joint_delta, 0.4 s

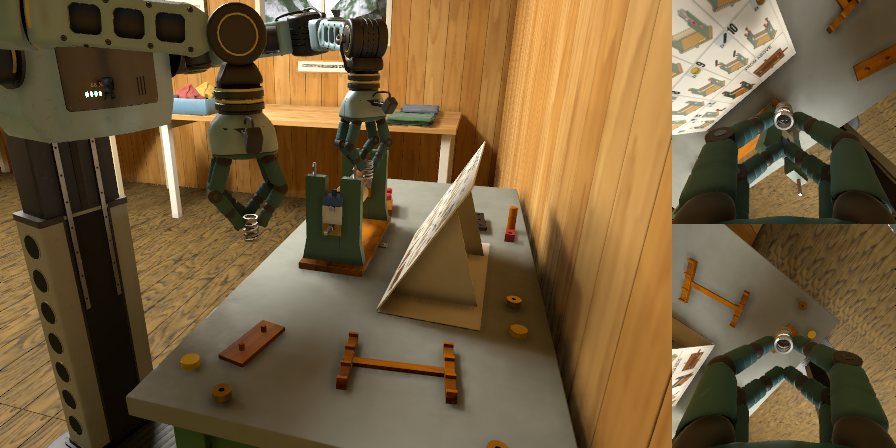R joints 101 27 -102 77 -79 85 -4, 548 -127 271, 0 1 -100, -62 -79 0, 14, tips 18 -16 131, 19 15 131, -19 6 128, -19 -7 127. L joints 100 43 -101 86 -82 87 -75, 534 221 271, 1 0 -100, -46 -89 0, 14, tips 18 15 131, 19 -16 131, -19 -6 128, -19 7 128. Torso joints 760. Base. Camera 954 -569 481, -48 80 -36, 85 52 1

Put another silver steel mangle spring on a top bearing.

R500500500500500500501486t500508496i500485494m500497498r500503498 L513515507475507525473486t500491497i500515494m500505498r500495498 B500500500
